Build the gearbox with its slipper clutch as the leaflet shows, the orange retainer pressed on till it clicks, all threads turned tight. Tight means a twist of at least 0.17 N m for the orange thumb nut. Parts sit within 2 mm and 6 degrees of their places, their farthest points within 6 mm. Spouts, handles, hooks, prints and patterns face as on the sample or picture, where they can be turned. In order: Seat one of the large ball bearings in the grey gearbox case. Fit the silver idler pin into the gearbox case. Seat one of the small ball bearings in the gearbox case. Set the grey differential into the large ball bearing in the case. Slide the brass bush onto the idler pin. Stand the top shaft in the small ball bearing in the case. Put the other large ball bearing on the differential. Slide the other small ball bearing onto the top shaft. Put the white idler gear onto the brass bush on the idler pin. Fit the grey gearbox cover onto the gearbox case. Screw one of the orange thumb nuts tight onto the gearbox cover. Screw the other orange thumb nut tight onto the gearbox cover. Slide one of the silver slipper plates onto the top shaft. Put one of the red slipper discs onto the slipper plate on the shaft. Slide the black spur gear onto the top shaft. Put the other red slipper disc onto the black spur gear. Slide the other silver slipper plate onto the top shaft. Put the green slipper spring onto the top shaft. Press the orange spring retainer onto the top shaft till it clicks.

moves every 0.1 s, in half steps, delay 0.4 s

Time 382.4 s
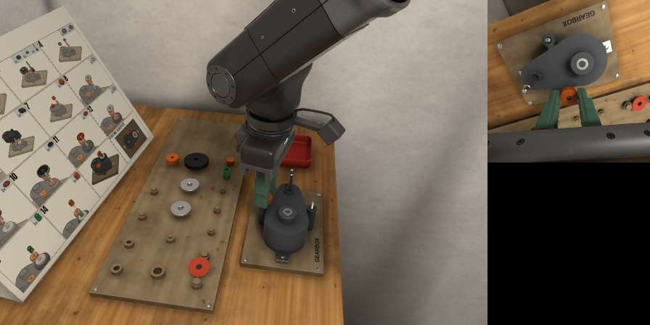C537 R512611373500600500459500409024e542480324

hold
hold
R502488498
R500476500500500500505
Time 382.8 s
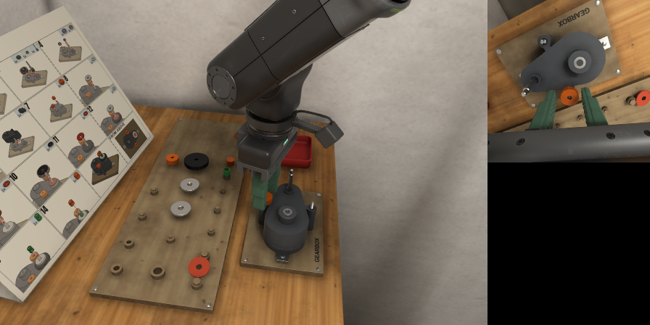C537 R512611373500600500454500411034e542480324

R492470508500494500500
R481472517500486500500
R464478534500476500500
R451488547500468500500
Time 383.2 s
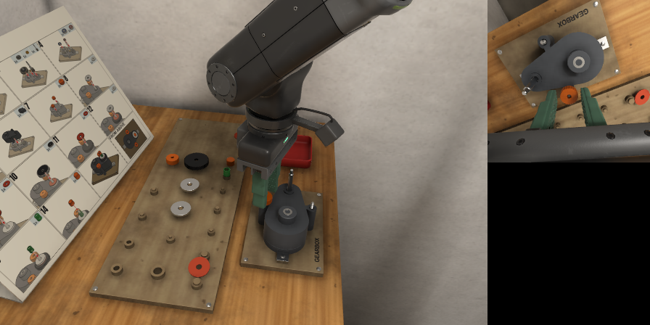C537 R512609373500600500454500411032e543479324

R443496553500466500500
R443498553500466502500
R443502551500466502500
R445504551500464500500
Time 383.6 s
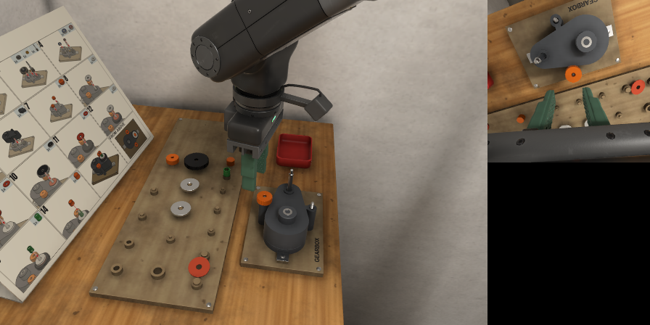C537 R504604380500600500469500405037e541481325

R443506553500464500500
R443510553502466502500
R445514551502466502500
R445516551500466500500
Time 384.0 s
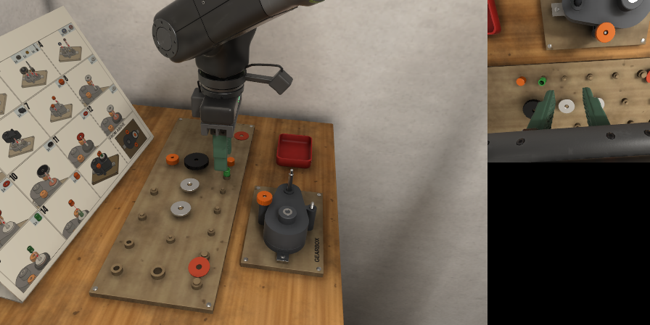C537 R493605390500600500491500400037e535486331

R447522549500466500500
R451528545500468502500
R462530536502472502500
R475532525502476500500
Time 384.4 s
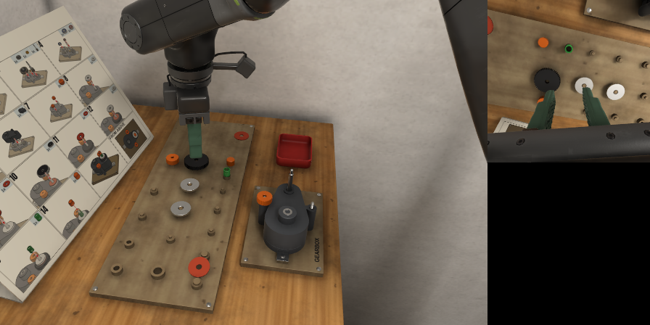C537 R480607402500600500518500402037e527496338

R487528511500486500500
R496520504500494500500
R502508500
hold
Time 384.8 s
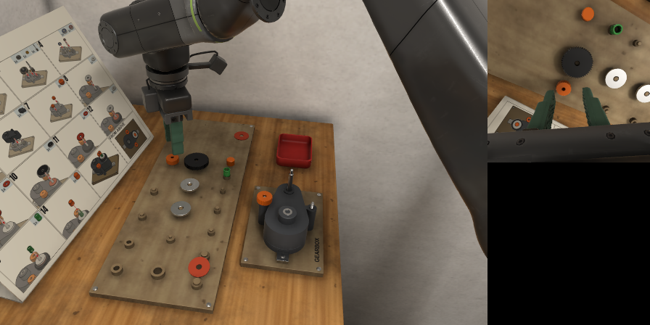C537 R470614411500600500540500408037e519508345

hold
hold
R500506500
R500514498
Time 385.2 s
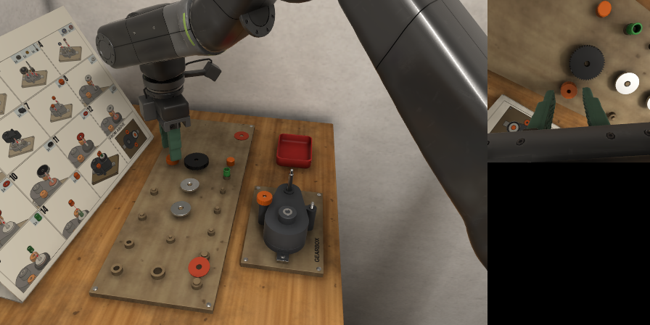C537 R469618412501600500544500410037e517512347

R502518498500498502500
R502518498
R502514500
R502510500
hold
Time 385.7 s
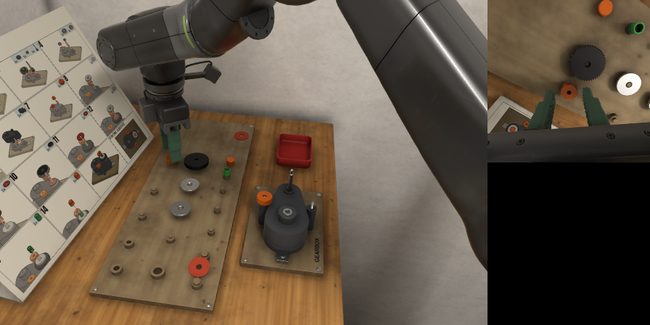C537 R469619412500600500544500410037e516513348

R502500498
R502498498500502500463
hold
hold
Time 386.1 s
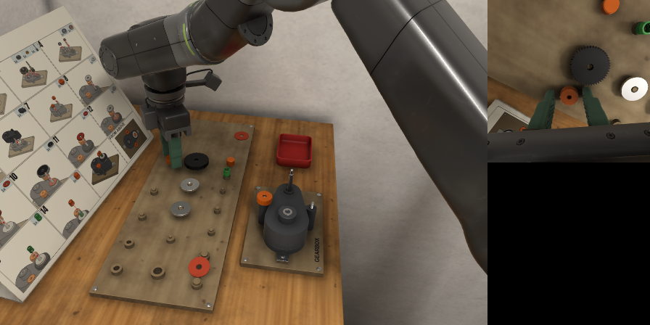C537 R469623412500600500545500411037e516515348

hold
hold
hold
R502496498
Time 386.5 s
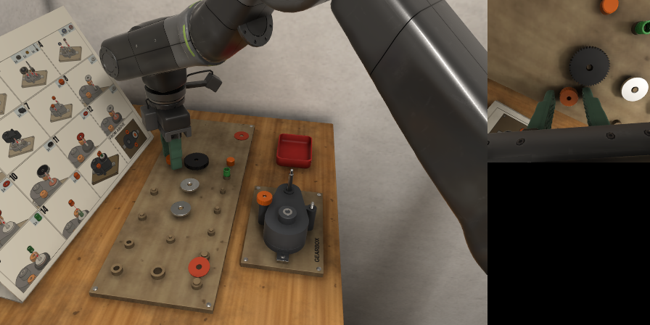C537 R469623412500600500544500410037e516515348

R502486498
R502472498500498500500
R504460498500490500500
R508454494500482500500
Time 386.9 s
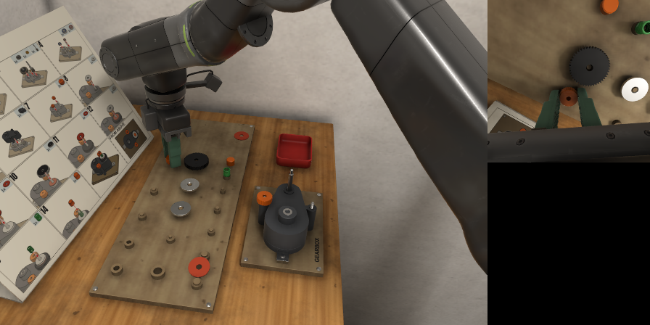C537 R469623412500600500544500410024e516515348

R519456489500472500500
R527462482500466500500
R531466480500464500500
R533470478500464500500
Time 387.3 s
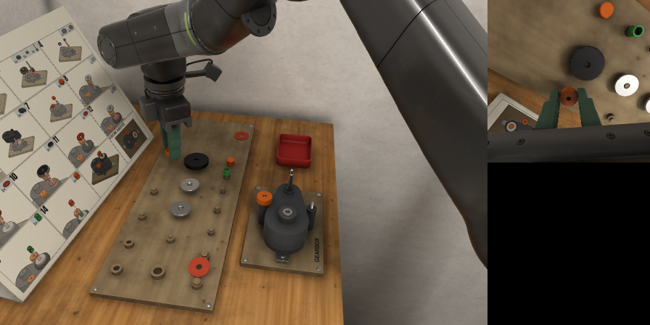C537 R470615411500600500551500414024e518511346

R535474476500464500500
R536476474500464500500
R536478474500464500500
R537478476500464500500
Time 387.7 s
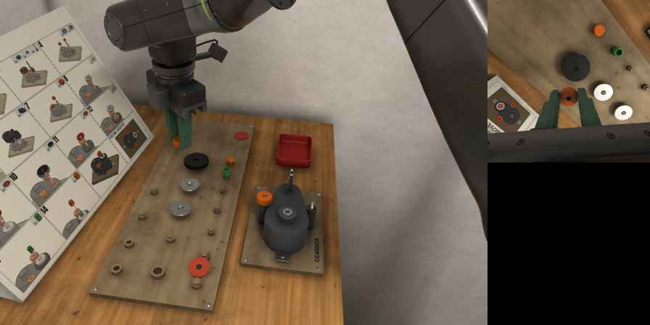C537 R476608407500600500571500430024e523502343

R538480474500464500500
R538482474500464500500
R538482474500464500500
R540482474500464500500
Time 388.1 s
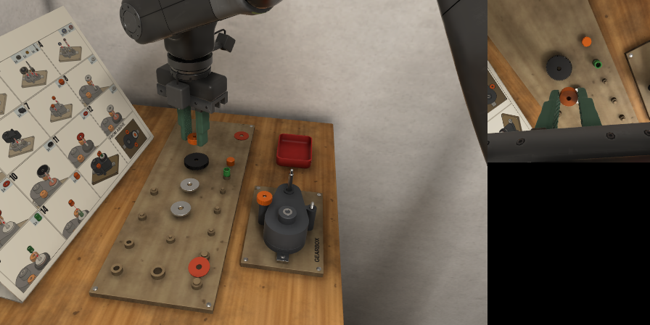C537 R482604403499600500586501449024e527496339

R540484472500464498500
R540486474498464498500
R540486474498464500500
R540486474500464500500
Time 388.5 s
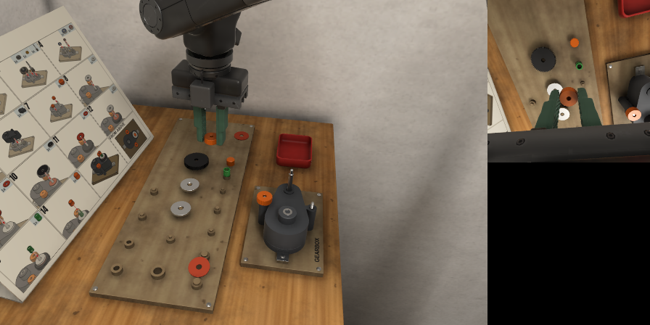C537 R490600397499600500597501475024e533490335

R540488472500464500500
R540490472500464500500
R540490472500464500500
R540492472500464500500
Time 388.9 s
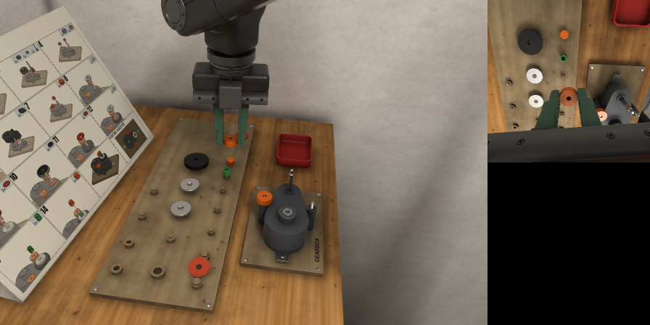C537 R499597392500600499600500502024e539484330

R540494472500464500500
R540496472500464500500
R542496472500464498500
R542498472500466500500
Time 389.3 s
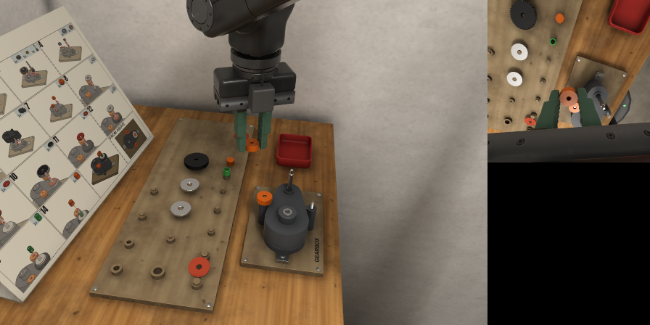C537 R507595386500600500596500529024e545479326

R540502472500466500500
R540504472500464500500
R540508472500464500500
R540514472500464500500
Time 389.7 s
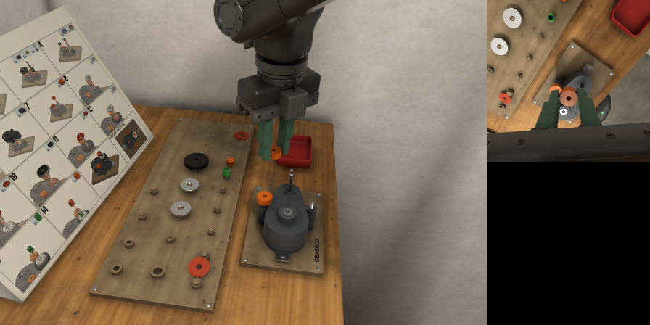C537 R515595380500600500584500554024e551475321

R535522476500464500500
R529528480500464498500
R523534483500464498500
R515538489500466500500
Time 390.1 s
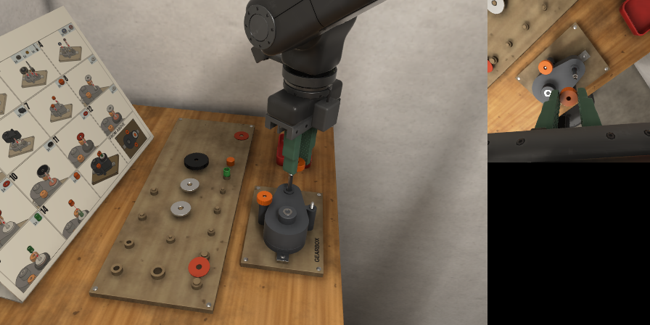C537 R524597374500600500567500575024e555473317

R508532494500478500500
R504522498500488500500
R502510498
hold
